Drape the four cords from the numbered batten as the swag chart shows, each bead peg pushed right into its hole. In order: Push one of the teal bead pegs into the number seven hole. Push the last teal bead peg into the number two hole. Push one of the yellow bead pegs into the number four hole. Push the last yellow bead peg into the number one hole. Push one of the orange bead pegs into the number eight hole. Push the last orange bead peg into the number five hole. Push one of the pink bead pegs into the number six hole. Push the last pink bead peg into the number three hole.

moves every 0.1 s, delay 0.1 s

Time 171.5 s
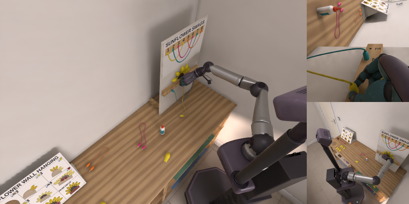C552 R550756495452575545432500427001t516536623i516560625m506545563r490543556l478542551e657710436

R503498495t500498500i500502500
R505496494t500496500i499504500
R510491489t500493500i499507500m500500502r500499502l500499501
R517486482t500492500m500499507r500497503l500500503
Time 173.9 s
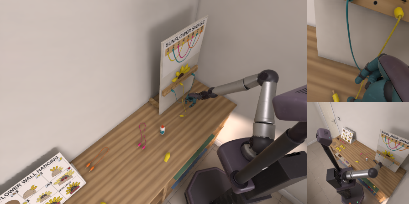C552 R564789466464591480449499586015t515526624i515569625m506544574r490540566l478539559e652678426

R506533486491543525500
R505535486494542525500e539578518
R502542486497538523500e530592518
R499546488499531519500
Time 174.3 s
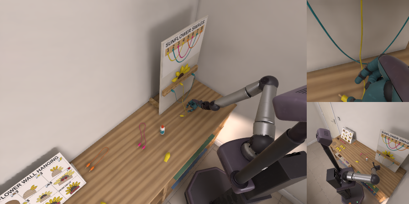C552 R564800463436577495492500600015t515526624i515569625m506544574r490540566l478539559e663699432

R495546491500521513500
R493541494
R494528497501505503500
hold
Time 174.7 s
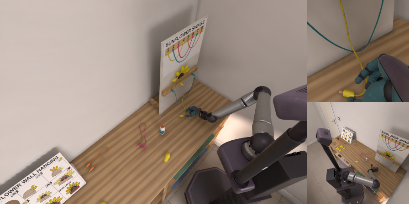C552 R562812461428569507510500599015t515526624i515569625m506544574r490540566l478539559e664721435

R499506499
hold
hold
hold
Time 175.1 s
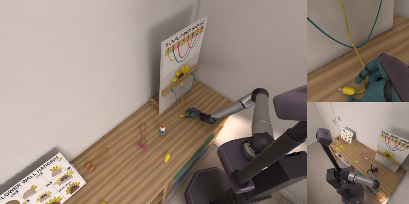C552 R562814461428569508511500599015t515526624i515569625m506544574r490540566l478539559e664723435

R490506506500499500500
R482513511
R480519512
R485521507
R493517503
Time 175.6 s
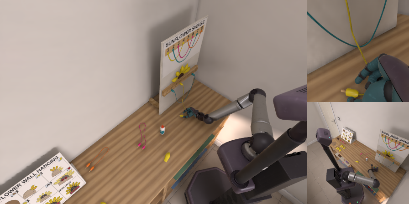C552 R557818464428569507510500600015t515526624i515569625m506544574r490540566l478539559e659727436

R498513500
R500507500500500500500
hold
Rt499499500
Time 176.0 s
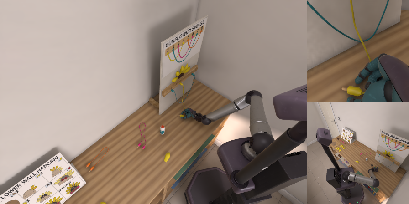C552 R556822465428569507510500600015t516526624i515569625m506544574r490540566l478539559e658730436

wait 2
Rt499505500i500496500
hold
Ri500495500
Rt499505500i500495500
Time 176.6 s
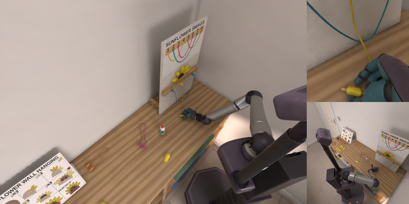C552 R556822465428569507510500600011t516529625i515566626m506544574r490540566l478539559e658730436

Rt499505500i500494500
Rt499505500i500494500
R500501498t498505500i500493500
R500500498t499506499i501492499
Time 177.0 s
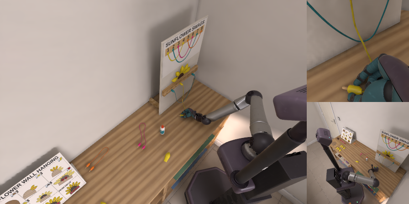C552 R556822465428569508510500600004t516533625i516562627m506544574r490540566l478539559e658730436

R500495498t499504498i500494498
R500487498t500508497i501491496m500500497r500500498l501500498
R500476498t500507497i501493497r500500497
R501466499t501506499i501496499m500500497r500500497l501500497
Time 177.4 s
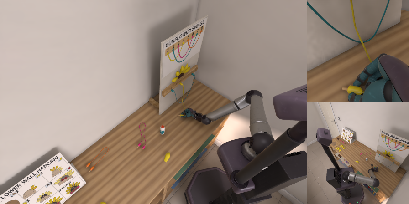C552 R556819464428569507510500600003t516534624i516560625m506544572r490540564l479539558e658727436

R501467499t501505499m500500497r500500497e506474500
R501476499m500500497r500501498l500500498e506481499
Ri500494498l500501498e503493499
hold
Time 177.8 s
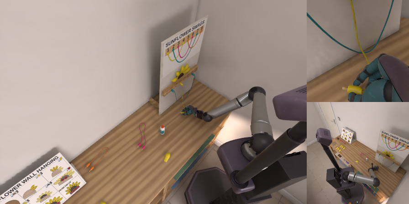C552 R556811464428569507510500600004t516534625i516561626m507544569r490541561l479540555e659720436

hold
hold
hold
hold
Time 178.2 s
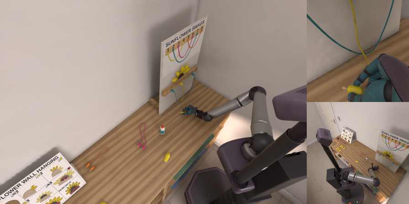C552 R556811464428569507510500600004t516534625i515560626m507544568r490541561l479540555e659720436

hold
R500498499
R499486499
R497472499
R494456498500505500500
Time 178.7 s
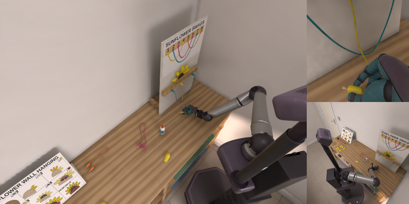C552 R556808464428569507510500600004t516534625i515560626m507544568r490541561l479540555e659717436

R492444497500511500500
R488432494500521500500
R484424490500529500500e460450498
R479420485500536500500
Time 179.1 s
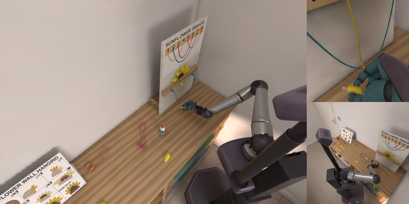C552 R552789464430568520527500596004t516534625i515560626m507544568r490541561l479540555e652702436

R475421479500539500500
R469426473500537499500
R464433472500533499500
R459447480500523499500
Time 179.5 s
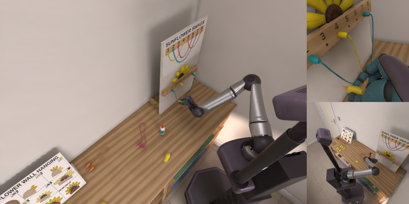C552 R544765459443568545562500579004t516534625i515560626m507544568r490541561l479540555e632691434

R457462493e449497492
R461479507
R468491515500503500500
R480497513
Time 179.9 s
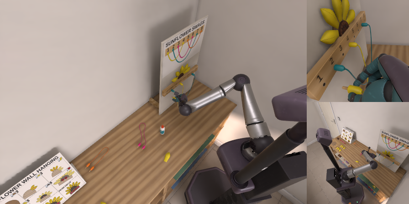C552 R532756459449569551570500571004t516534625i515560626m507544568r490541561l479540555e619691432

R490499508
hold
hold
Ri500496499r500501499
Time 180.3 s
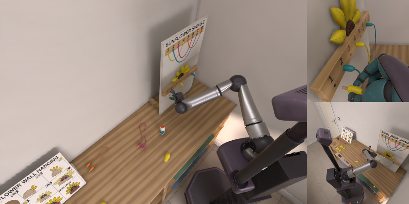C552 R529756461449569552571499570004t516534625i515560626m507544568r490541561l479540555e616691432

hold
hold
R501499499
hold
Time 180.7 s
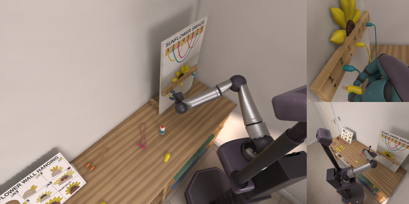C552 R529756461449569552571500570004t516534625i515561626m507544568r490542560l479540554e616691432

hold
hold
R498499503
R495499507
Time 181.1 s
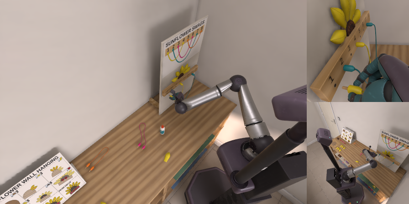C552 R529756461449569552571500570004t516534625i515561626m507544568r490542560l479540554e616692432

R493500509
R493500509
R494499507
R495499506
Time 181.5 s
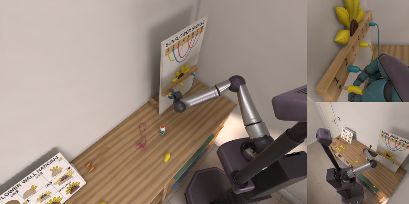C552 R526757464449569552571499570004t516534625i515561626m507544568r490542560l479540554e615692432

R496499503
hold
hold
hold
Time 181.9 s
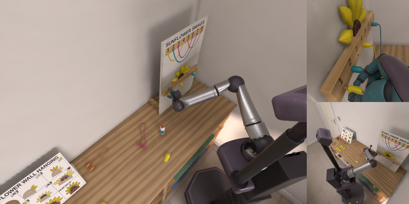C552 R525757465449569552571499570004t516534625i515561626m507544568r490542560l479540554e614693432

hold
hold
hold
hold
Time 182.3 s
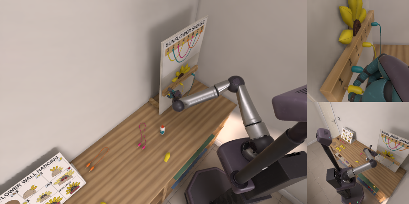C552 R525757465449569552571500570004t516534625i515561626m507544568r490542560l479540554e614693432

hold
R500499501
R499499502t501510497i501491498
R497499502t502515495i502487496m500500498r500500499l500500499
R495499502t502518494i503483494m500500497r500501497l500501498
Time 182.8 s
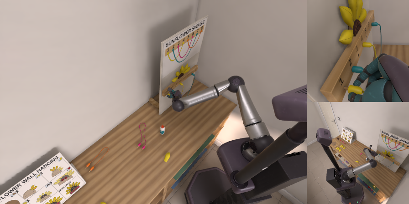C552 R525757466449569552571500570003t516535624i515561626m507544568r490542560l479541554e614693432

R495499503t503520492i504480492m500500497
R495499503t503522491i504477490m500500497l500501498
R495499504t503525489i504474488r499501498
R494499504t504527488i505471487m500501498
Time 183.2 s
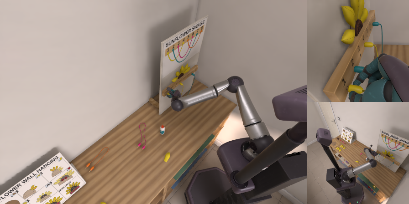C552 R523757467449569552571500570001t516536624i515561626m507544565r490542557l478542552e612693431

R495499504t505530486i507468484l500500499
Ri505468484
R498499501
hold
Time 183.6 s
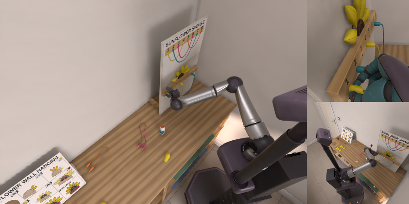C552 R523757467450569552571500570001t515537624i515561626m507545563r489543556l478542551e612694431

hold
R501499500t503516494i503483494
R504499499t500499500i500499500
R505498498t500498500i500502500
R507495496t500496500i500504500
R512490490t500491500i500508500m500500502r500499502l500499501
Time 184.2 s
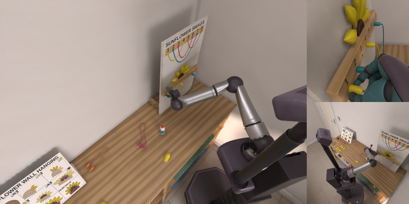C552 R523757467449569552571500570005t515534624i515563626m507545563r489543556l478542551e613693431

R518485483t500490500i500507499m500501504r500500504l501497503e515489500
R526483474t500494500i500503499m500499504r500499504l500499504e520486500
R532483467m500498508l501499503e524483499
R536487464r501497504l500501504e523483498
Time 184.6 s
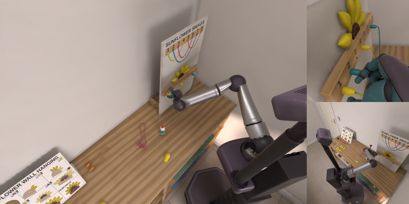C552 R528753462449569552571500571017t515525624i515569625m507545567r490542560l478540554e618689431

R534492466m499500505r501498504l501499504e521486498
R525496476r500499505l501499504
R515498486r500500502
Rm500500501r500500502
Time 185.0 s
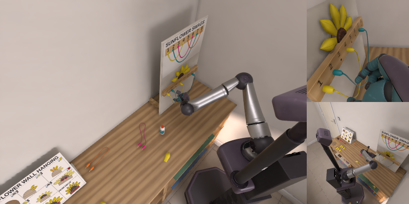C552 R538750453449569552571500571016t515525624i515569625m506544573r490540565l479539559e623685431

hold
hold
hold
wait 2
B499502500
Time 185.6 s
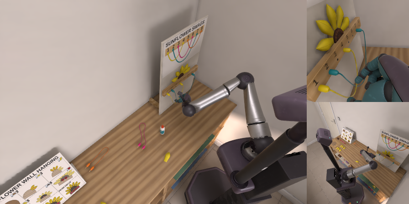C552 R539750452449569552571500570016t515525624i516569625m506543574r490540566l479539560e624685431

B496507500
B491514500
B485522500
B480529499
